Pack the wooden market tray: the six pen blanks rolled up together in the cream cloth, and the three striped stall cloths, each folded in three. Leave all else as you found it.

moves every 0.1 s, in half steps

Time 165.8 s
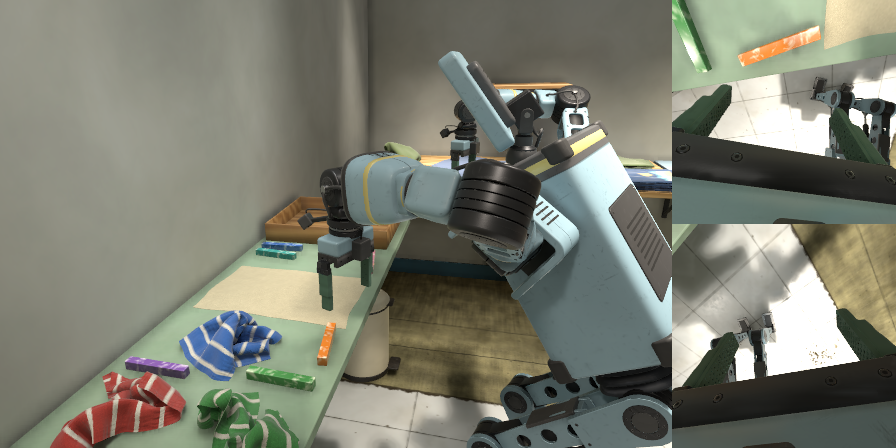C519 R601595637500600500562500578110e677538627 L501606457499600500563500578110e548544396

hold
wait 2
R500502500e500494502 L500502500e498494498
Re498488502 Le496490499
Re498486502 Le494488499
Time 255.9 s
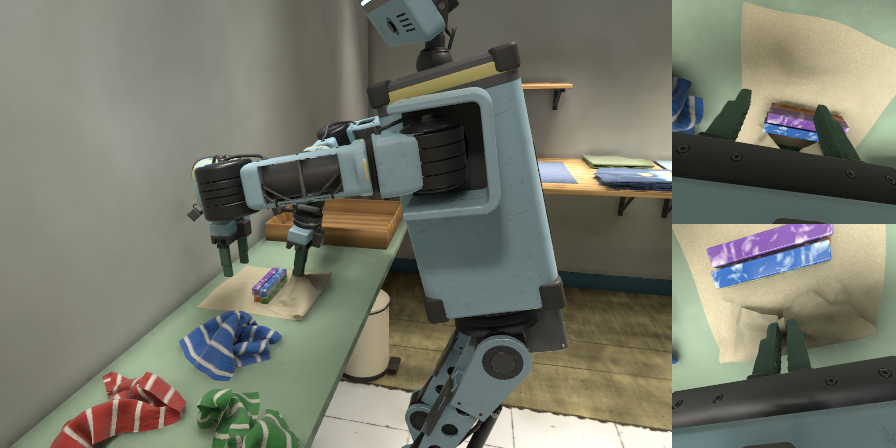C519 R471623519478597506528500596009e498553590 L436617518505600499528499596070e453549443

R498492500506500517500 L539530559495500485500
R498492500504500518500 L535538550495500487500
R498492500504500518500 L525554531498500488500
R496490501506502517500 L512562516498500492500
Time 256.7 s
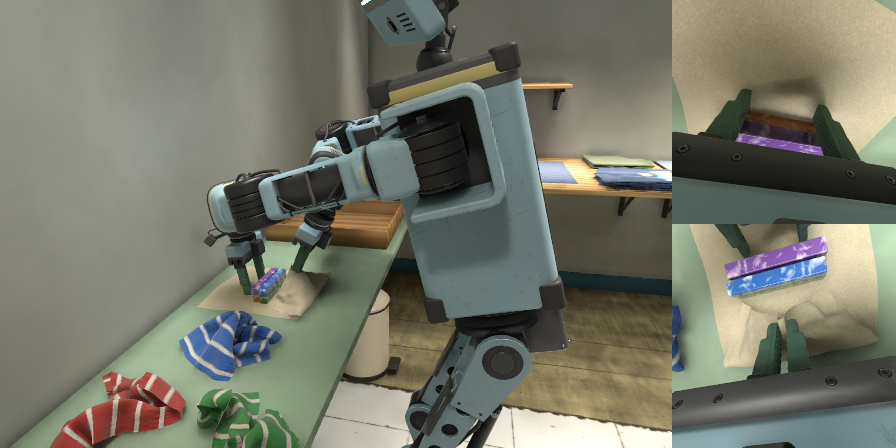C519 R471620519459591511528500596009e497553588 L443635527517598495528500596070e460560461

R500500500
hold
L500500498
L503500497499500496500
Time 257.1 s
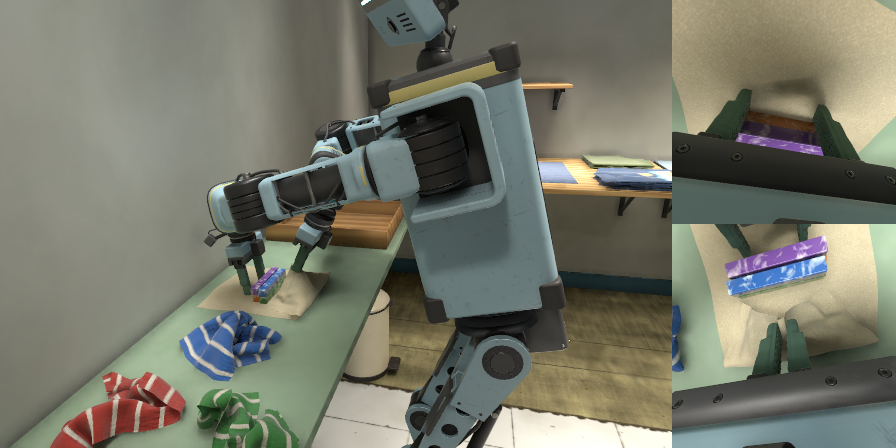C519 R471620519459591511528500596009e497553588 L443635527517598495528500596070e460560460

L510500498498500492500
L516500497498500488500
L520498496497500486500
L519498494495500487500
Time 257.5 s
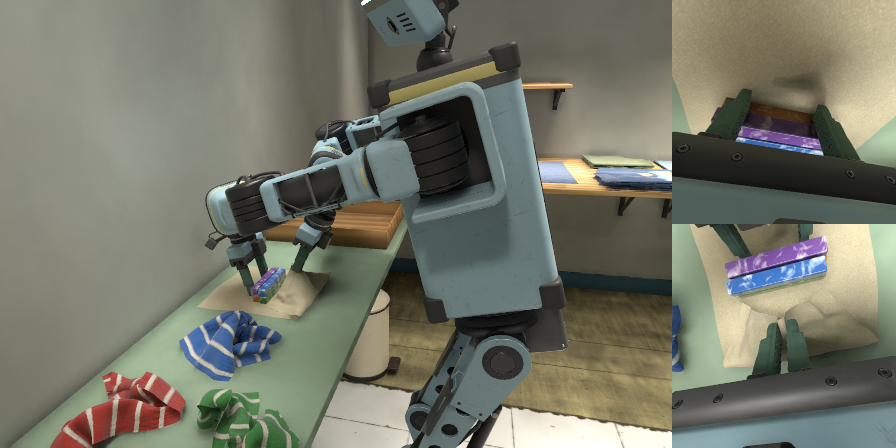C519 R471620519459591511528500596009e497553588 L447634526526596493527499596070e461561461

L521500493495500485500
L522500495497500484500
L519500494495500485500
L519498494495500487500
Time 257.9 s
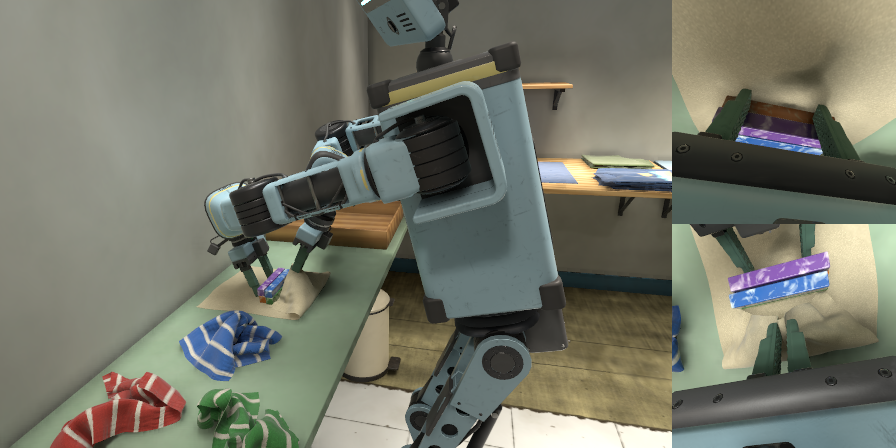C519 R471620520459591511528500596009e497553588 L451634525537592490528500596070e462562463

L521498493497500486500
L519500494495500487500
L519500494495500487500
L520500496498500488500
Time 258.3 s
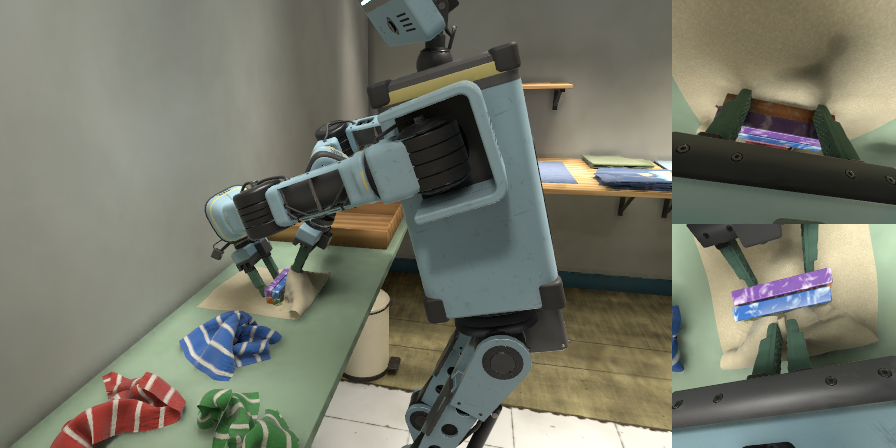C519 R471620520459591511528500596009e497553588 L455634524546588487528500596070e464564465

L519500494498500488500e503500505
L519500494495500487500e504500507
L517498494496500489500e504504507
L516500497498500490500
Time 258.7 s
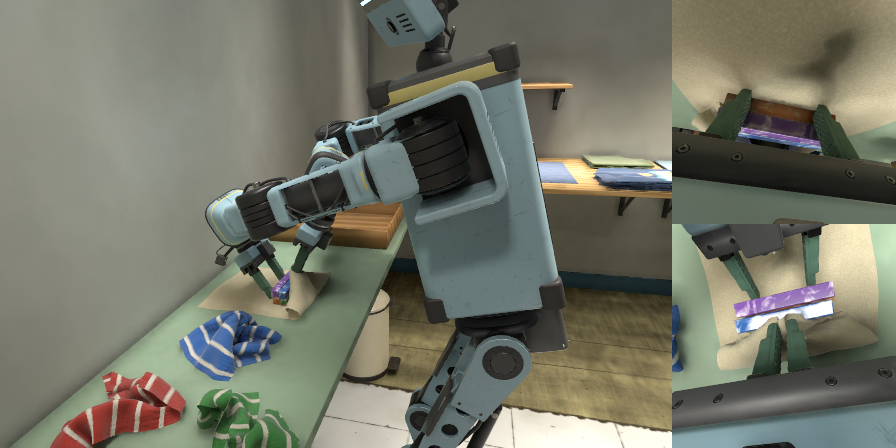C519 R471620520459591511528500596009e497553588 L459634522553583485527500596070e464565466

L510496498499500494500
hold
hold
hold
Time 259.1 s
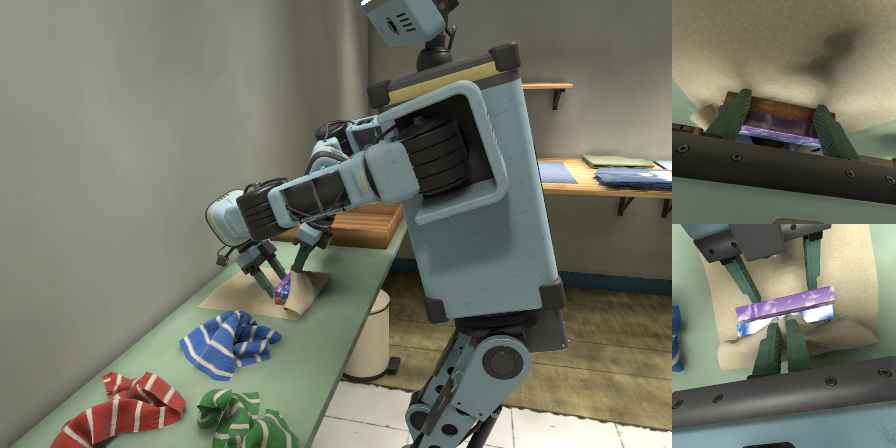C519 R471620520459591511528500596009e497553588 L460634522555582485527500596070e465565466

hold
hold
hold
R498498500499500496500 L490498502501500504466
R496498501499500494500 L479494507502500510500
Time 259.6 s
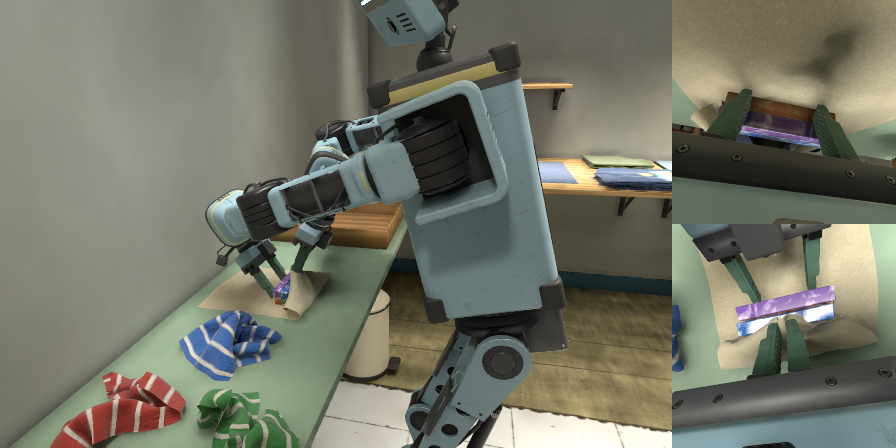C519 R471620520460591511528500596009e497553588 L459634522554583485527500596062e465565466

R494498501498500492500 L467490507505500515500
R494498501498500488500e499488504 L460488504506500519500
R492498502496500489500 L461484498507500521500
R490500502496500489500 L463480491507500523500
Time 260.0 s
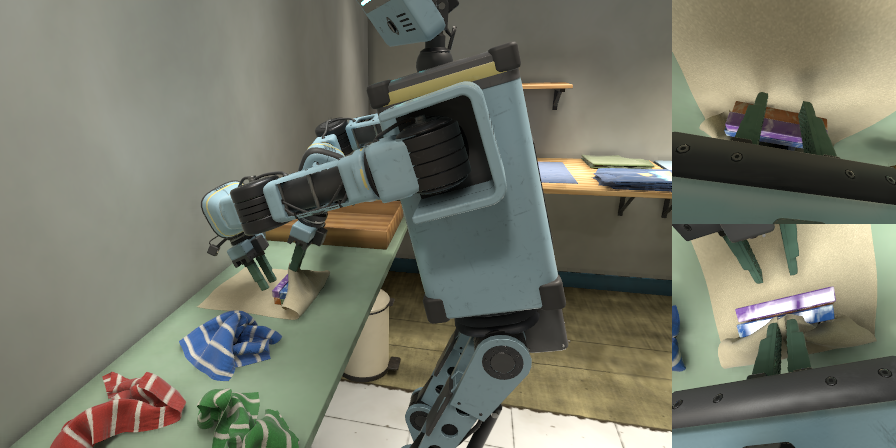C519 R469619520467594509528500596009e497551589 L452631523542590488528500596036e462561463

R490504502495500487500 L465478487507500521500
R488504502497500486500 L462476486507500521500
R490506502498500488500 L464476485507500521500
R490506502496500489500 L464476485507500521500
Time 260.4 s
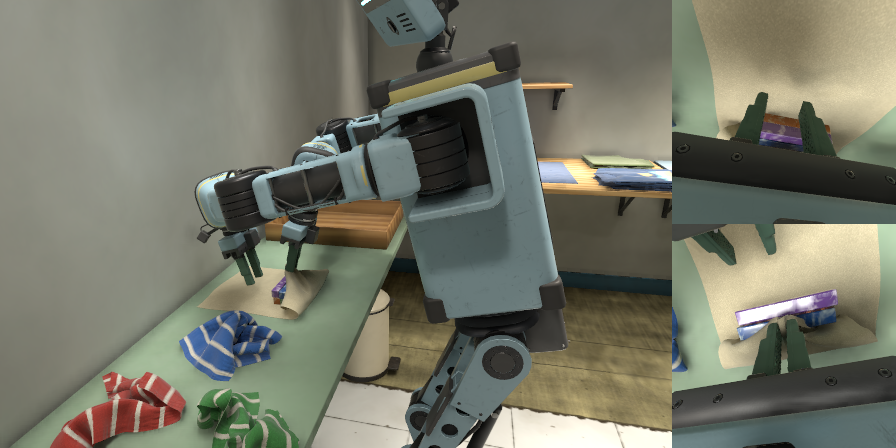C519 R467621520477597507528500596009e497551590 L444626520526596493528500596036e457556454

R491508504496500489500 L464478483507500521500
R491510504498500488500 L463478481507500521500e486472464
R492512502498500488500 L462484477506500519500e488474462
R492512502496500489500 L461488471504500520500
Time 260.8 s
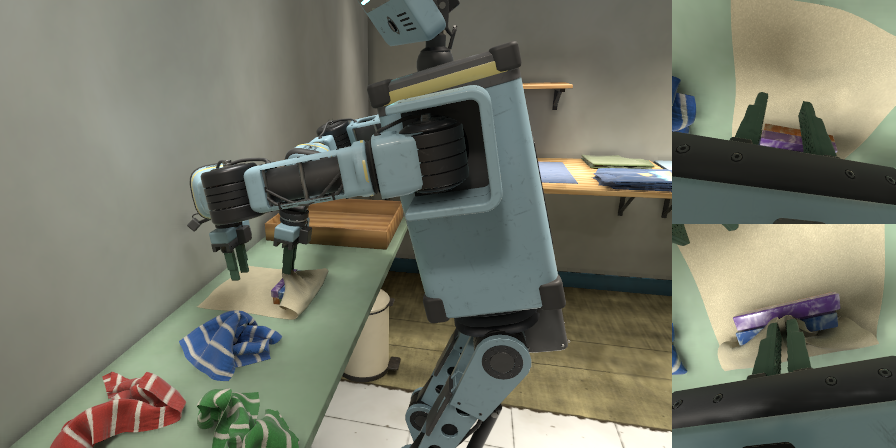C519 R465622521485599504528500596009e498552590 L435621516510599498528499596036e454551446

R494514501496500489500 L463494469504500520500
R492510502498500488500 L461492469507500521500
R494512501498498488500 L460494468506500519500
R494514501498498488500 L463496469506500517500
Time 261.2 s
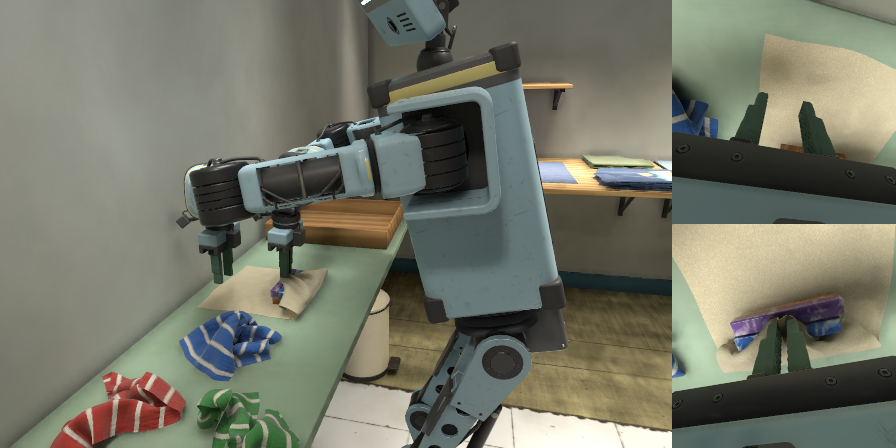C519 R464625522495600501528500596009e498554589 L427620509495600502528500596036e452548436

R496512501498500490500 L470496476505500515500
R498508500499500494500 L480496484502500512500
L490496492
hold
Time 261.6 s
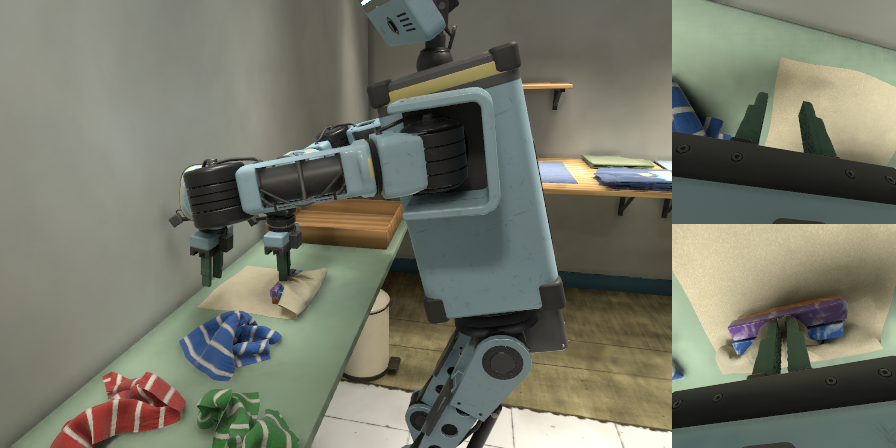C519 R463627522500600500528500596009e498555588 L422619505486599504528500596036e452548431

hold
R498500500500500500528
R498498500
R498498500
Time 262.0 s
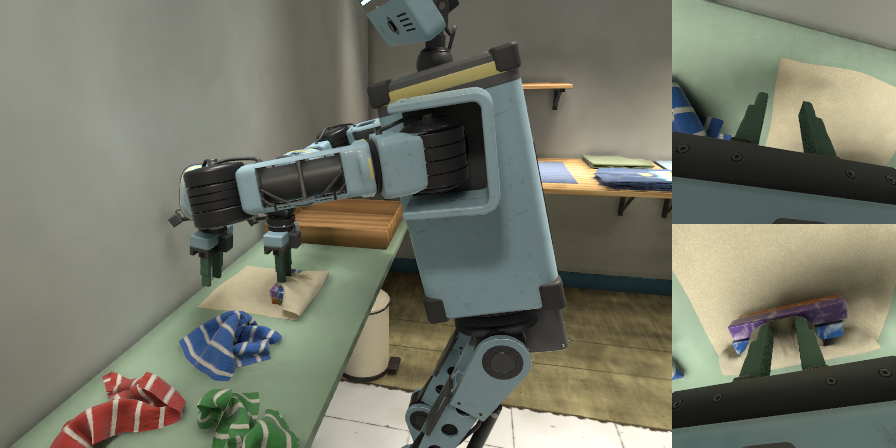C519 R463627522500600500528500596034e498555588 L422619505486599504528500596036e452548431

R498498500
R498498500
hold
hold
hold
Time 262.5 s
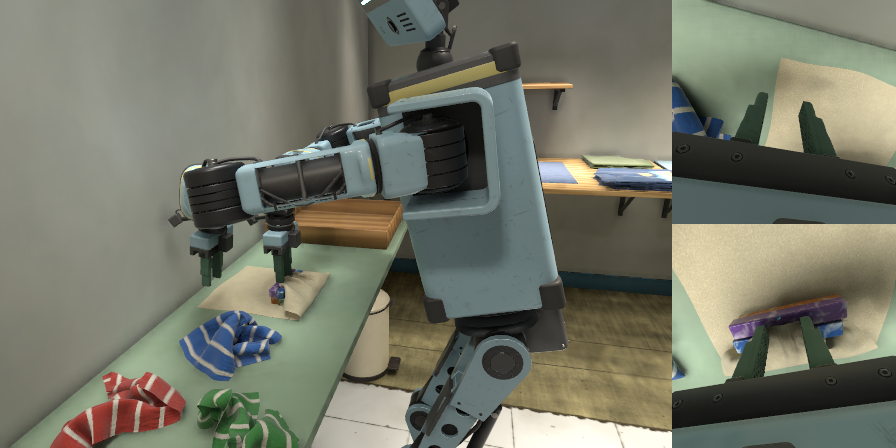C519 R463627522500600500528500596037e498555588 L422619505487599504528500596036e452548431

hold
R492486510 L495506503
R483472524 L490510508500500502500
R466476544501500504500e505476523 L487514515
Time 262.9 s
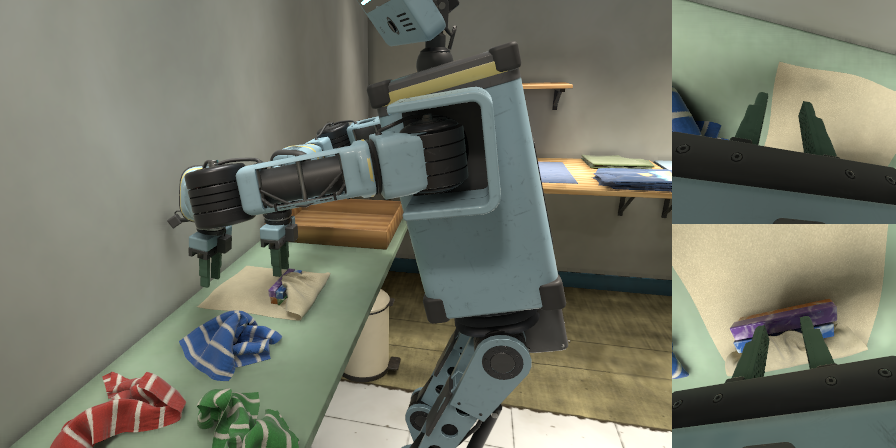C519 R460623525499600500527500596037e498553590 L420620506486599504528500596036e452548432

R454488561502500508500e510478529 L483518518502500502500
R445496569502500510500 L483520518503500503500
R442498572502500512500 L483518516501500504500
R444500571504502511500 L483522516
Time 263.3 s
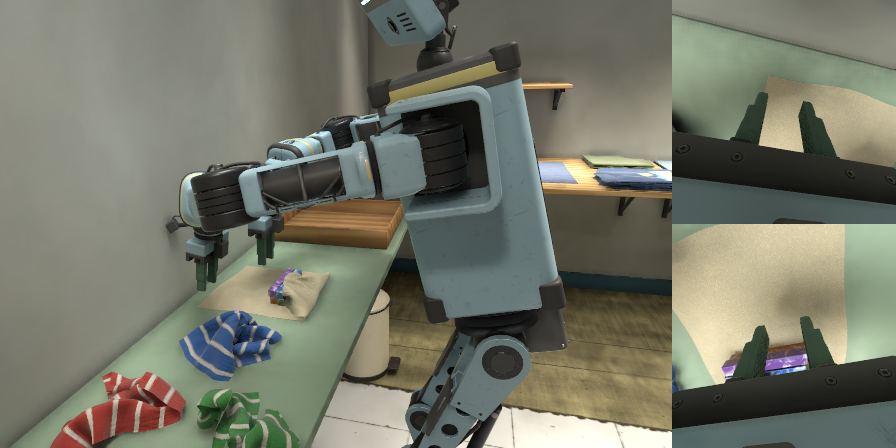C519 R448622541492600502528500596037e501550596 L417625510484599505528500596036e453551437

R443502569504502509500 L484522514500500502500
R440514564502500510500 L488526509
R442528555502500510500e500508498 L491528506
R446542546502500508500e493514487 L495528503
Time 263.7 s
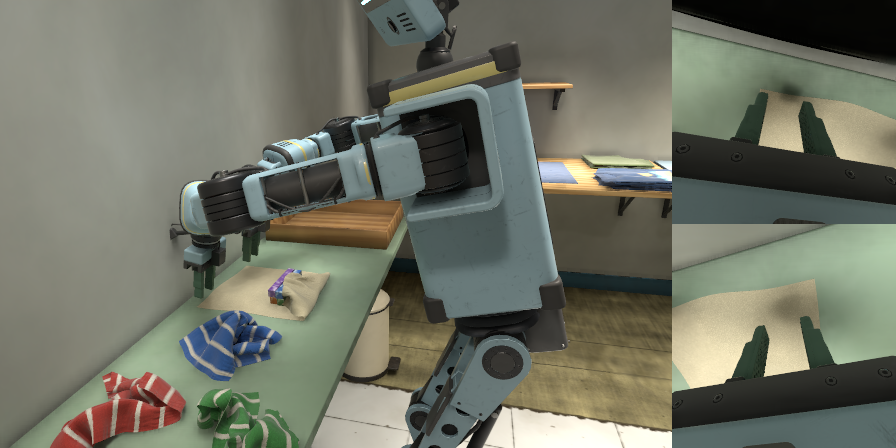C519 R435626555485599504528500596037e502551598 L414630512484599505528500596036e454554442

R452550533 L498528502
R471552518500500502500 L498524500
R489540506 L498514500
R498524500 L500506500
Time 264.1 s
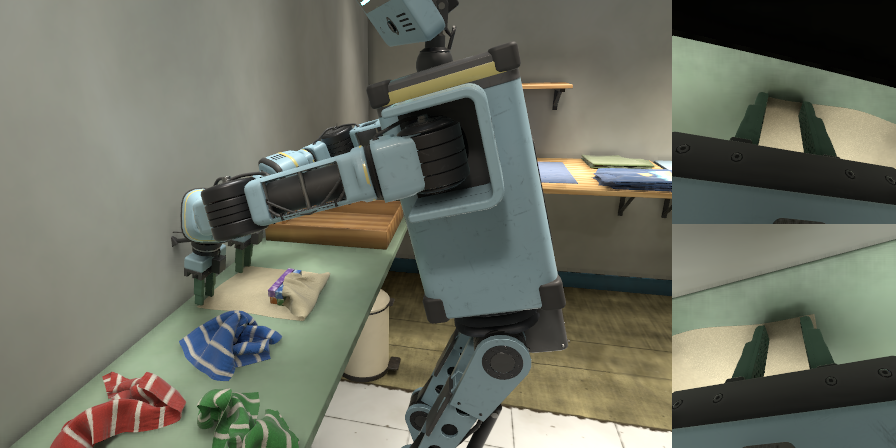C519 R430636558484599504528500596037e501556594 L414635512484598505528500596036e455557443

R500508498500500502500 L502502500
hold
hold
hold
R500502500 L500502500
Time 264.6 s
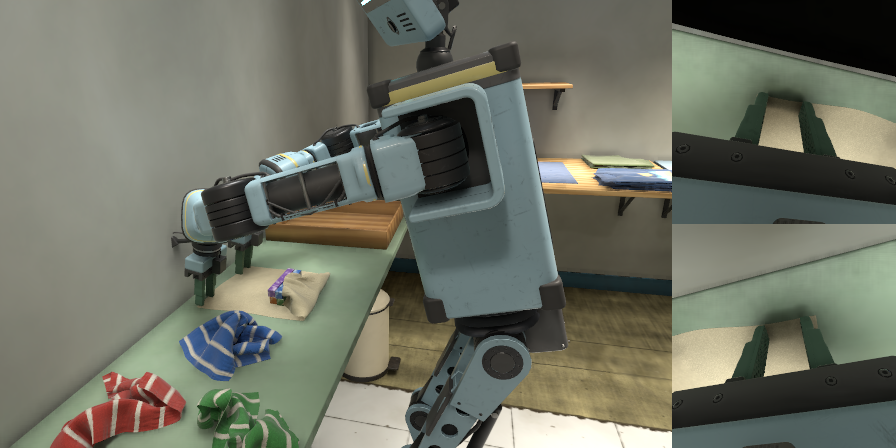C519 R430636558483598505528500596037e501557593 L414635512483598505528500596036e455557443

R500504500 L498506500
R500506500 L498506500
L498506500
hold
hold
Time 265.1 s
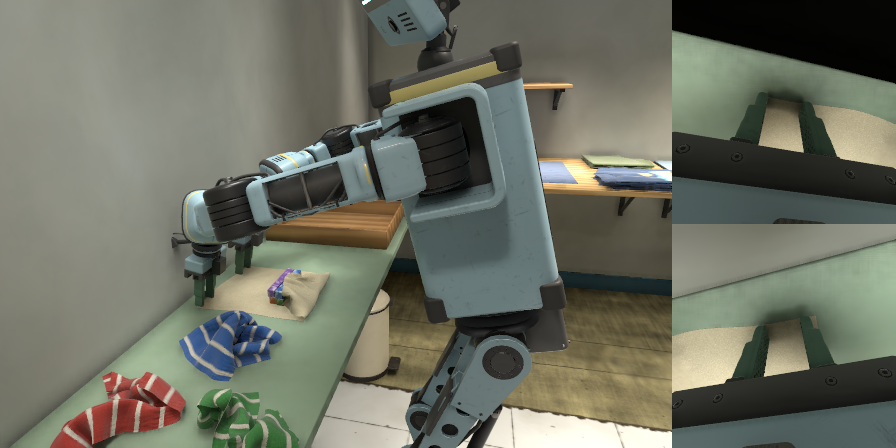C519 R430636558483598505528500596037e501557593 L414635512483598505528500596036e455558444

hold
R498506498500500500464 L500506502500500500490
R497506497 L501504506500500500490
R498506492 L502504508500500500490
R498506490 L502504510
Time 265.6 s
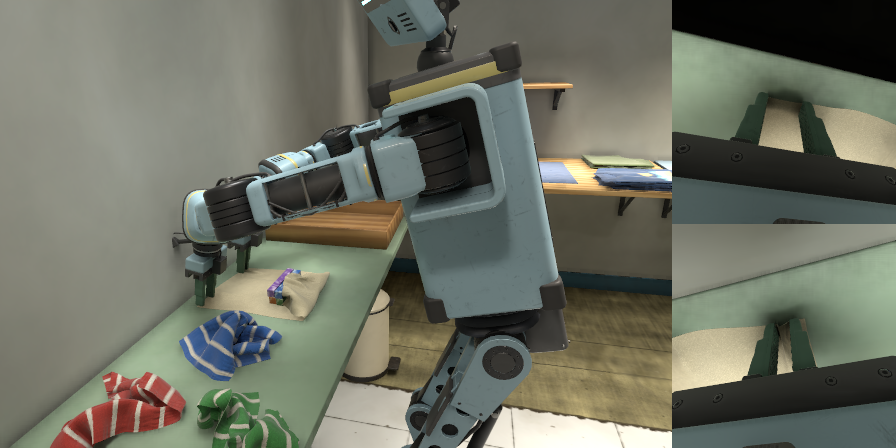C519 R429636558483598505528499596008e500557593 L414635513483598505527500596036e455558445

R498504490 L502504510
R498504492 L502504508500500500490
R498504492 L502504508500500500490
R496506491 L502504508500500500490
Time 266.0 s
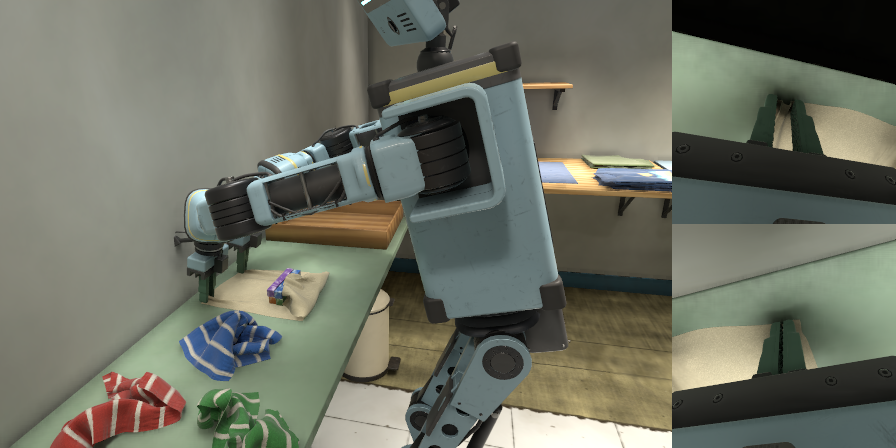C519 R429636556483598505528500596002e500557591 L414635515483598505528500596016e456558446

R496504493 L501504506500500500492
L501506504500500500493
R500506498
hold
hold
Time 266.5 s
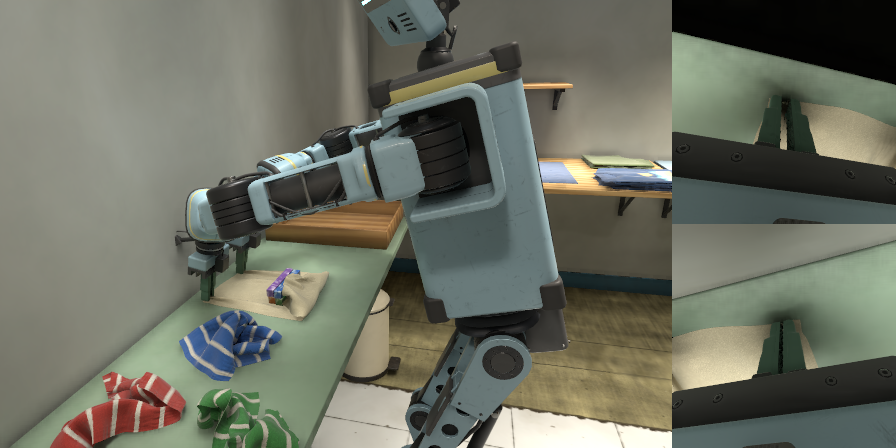C519 R429636555483598505528500596002e500557591 L415635515483598505528500596008e456558447

hold
R505490497 L506490499
R509474496 L511472496
R513452495 L517450494
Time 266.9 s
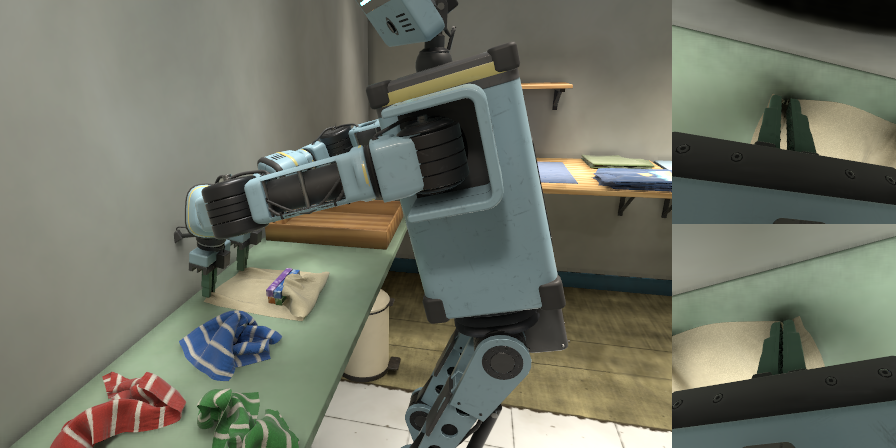C519 R430633555483598505528500596002e500556592 L416631515483598505528500596008e455557445

R523442493 L525442491502500500500
R531442491500500502500 L530442489502502502500
R535446491501500504500 L536446488501500504500
R541452489501500506500e515468532 L541450489501500506500e491466467
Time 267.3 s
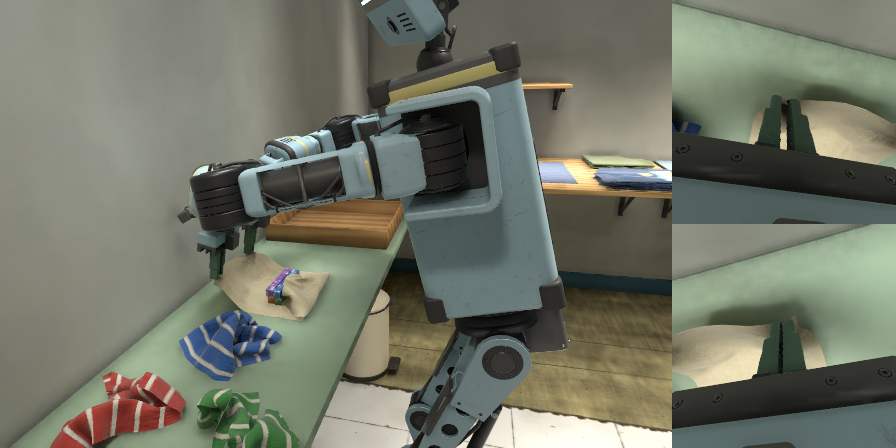C519 R437620552480598505528500596002e503550599 L424618513480598506528499596008e453550437

R543456489501500506500 L542456487501500506500
R537468492501500504500 L536466488501500504500
R525480493500500502500 L525478493500500502500
R512490498 L511490496
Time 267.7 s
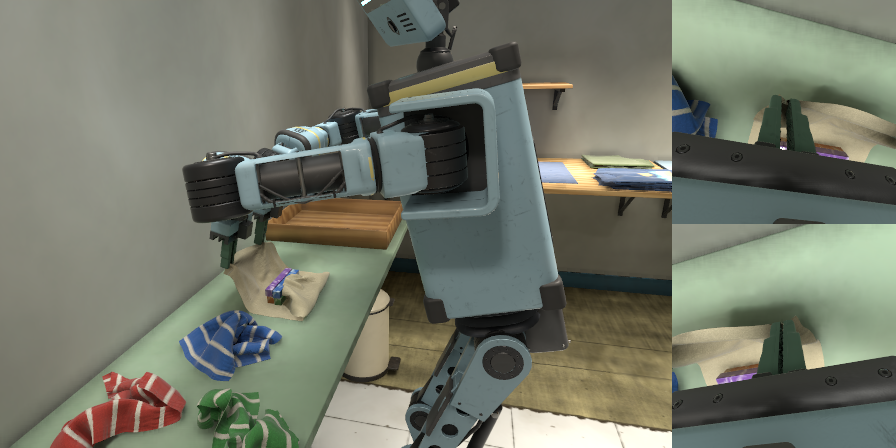C519 R444613550477597506528501596002e505545604 L430611511477597507528499596008e452545431

L504498499500500500500
hold
L500502500
hold
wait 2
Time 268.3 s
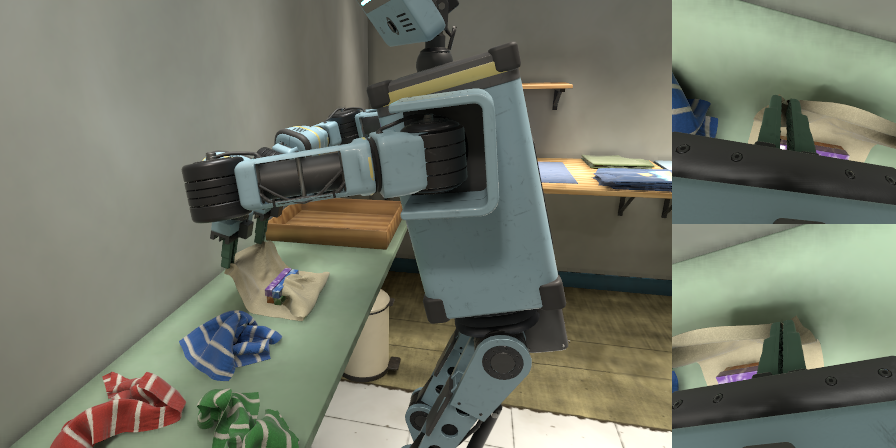C519 R444613551477597506528501596002e506545604 L431612510477597507528499596008e452545431

R513494495500500502500 L512494498500500502500
R527488492501500506500 L527488492501500506500
R541480489502500508500 L540480487502500508500
R550480487504500509500 L548478484502500510500
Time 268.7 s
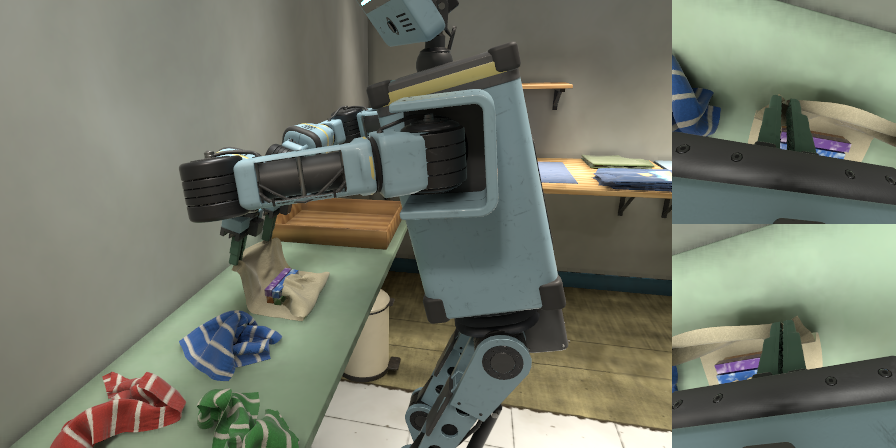C519 R451610548473596507528501596002e507544607 L437608509473596508528500596008e452544428

R554484486504500511500 L554482482504500511500
R554490486505500513500e511494514 L555492482505500513500e501492484
R556498484503500514500e508498509 L556498484503500514500
R556502484503502514500 L554502484503500514500
